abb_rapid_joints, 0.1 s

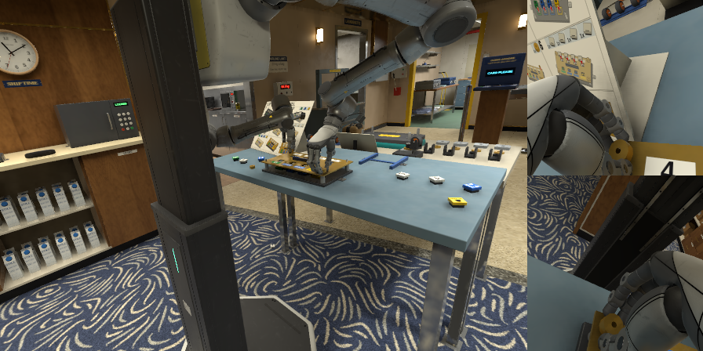R joints 67 42 -104 119 98 -56 -88, 341 -119 912, 1 -1 -100, -98 22 -1, 17, tips 16 34 134, 25 68 134, 7 67 135, -11 44 69. L joints 5 12 -38 109 -24 -96 73, 498 175 913, -1 0 -100, -80 -59 1, 16, tips 16 -33 134, 26 -66 136, 7 -65 134, -11 -44 69. Torso joints 919. Base. Camera -352 -622 1196, 61 72 -33, 74 -66 -9
T_ROB_R: MoveAbsJ [67.0,41.9,-103.7,119.3,97.9,-55.9,-87.9], vmax, fine, tool0;
T_ROB_R: g_MoveTo 16.9;
T_ROB_R: Set_thumb [15.9,34.4,133.6];
T_ROB_R: Set_index [25.5,68.1,134.3];
T_ROB_R: Set_middle [6.8,66.9,134.7];
T_ROB_R: Set_ring [-10.5,43.7,68.8];
T_ROB_L: MoveAbsJ [4.5,11.7,-38.5,108.7,-23.9,-95.6,72.7], vmax, fine, tool0;
T_ROB_L: g_MoveTo 16.3;
T_ROB_L: Set_thumb [15.6,-32.8,134.2];
T_ROB_L: Set_index [26.1,-66.2,135.9];
T_ROB_L: Set_middle [6.7,-64.6,134.5];
T_ROB_L: Set_ring [-11.0,-43.5,69.4];
Set_torso [918.5];
Set_base [0.0,0.0,0.0];

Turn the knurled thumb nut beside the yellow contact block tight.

T_ROB_R: MoveAbsJ [61.2,50.8,-102.7,124.8,86.4,-40.1,-61.3], vmax, fine, tool0;
T_ROB_R: g_MoveTo 1.9;
T_ROB_R: Set_thumb [18.4,60.8,123.7];
T_ROB_R: Set_index [23.5,56.6,130.9];
T_ROB_R: Set_middle [5.7,55.4,129.2];
T_ROB_R: Set_ring [-10.5,43.7,65.8];
T_ROB_L: MoveAbsJ [4.6,25.6,-42.4,116.2,-8.1,-79.3,55.2], vmax, fine, tool0;
T_ROB_L: g_MoveTo 0.7;
T_ROB_L: Set_thumb [18.6,-61.2,123.3];
T_ROB_L: Set_index [23.5,-51.6,130.4];
T_ROB_L: Set_middle [6.1,-55.1,130.0];
T_ROB_L: Set_ring [-11.0,-43.5,66.5];
